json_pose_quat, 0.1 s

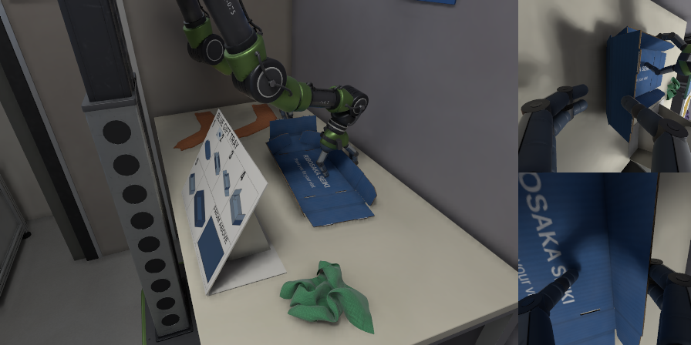R 517 -100 29, 23 -2 -97, 97 -8 23, 70, tips 0 -44 145, 12 43 147, -12 43 146. L 464 207 109, 5 -65 -76, -15 -76 64, 45, tips 0 31 145, 12 -30 146, -12 -30 147. Base. Camera -3 -937 625, 24 81 -53, 95 -30 -4
{"right": {"position": [0.517, -0.100, 0.029], "rotation": [0.085, 0.731, 0.673, 0.076], "gripper": 0.070, "thumb": [0.000, -0.044, 0.145], "index": [0.012, 0.043, 0.147], "middle": [-0.012, 0.043, 0.146]}, "left": {"position": [0.464, 0.207, 0.109], "rotation": [0.344, 0.936, -0.061, 0.051], "gripper": 0.045, "thumb": [0.000, 0.031, 0.145], "index": [0.012, -0.030, 0.146], "middle": [-0.012, -0.030, 0.147]}, "base": [0.000, 0.000, 0.000]}

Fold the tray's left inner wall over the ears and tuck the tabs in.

{"right": {"position": [0.515, -0.100, 0.022], "rotation": [0.091, 0.731, 0.671, 0.082], "gripper": 0.077, "thumb": [0.000, -0.052, 0.145]}, "left": {"position": [0.465, 0.210, 0.090], "rotation": [0.336, 0.938, -0.062, 0.051], "middle": [-0.012, -0.031, 0.146]}}
